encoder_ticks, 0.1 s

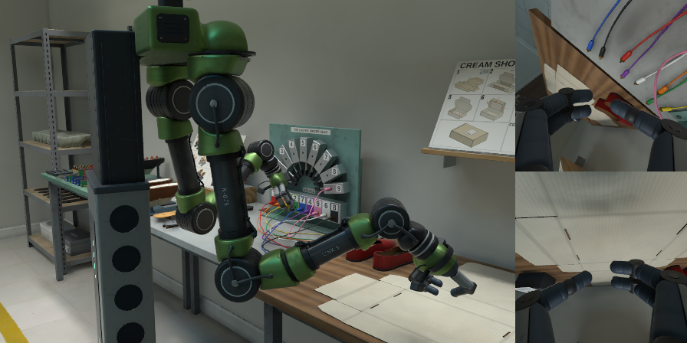R joints 35 0 121 0 -69 -132, 516 -440 124, 55 20 -81, -35 94 0, 23, tips 0 -20 130, 12 20 130, -12 20 130. L joints 21 6 123 15 -100 -134, 495 253 152, 11 -63 -77, 67 62 -41, 22, tips 0 20 130, 12 -19 131, -12 -19 131. Torso joints 597. Base. Camera -255 -1171 564, 40 90 -17, 92 -40 -1
2441,2044,3425,2046,1262,552,23,0,-20,130,12,20,130,-12,20,130,2282,2111,3450,2221,908,525,22,0,20,130,12,-19,131,-12,-19,131,597,0,0,2048

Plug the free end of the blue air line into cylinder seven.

2441,2044,3425,2046,1262,551,23,0,-20,130,12,20,131,-12,19,130,2204,2031,3479,2165,983,443,23,0,21,130,12,-19,131,-12,-19,130,597,0,0,2048
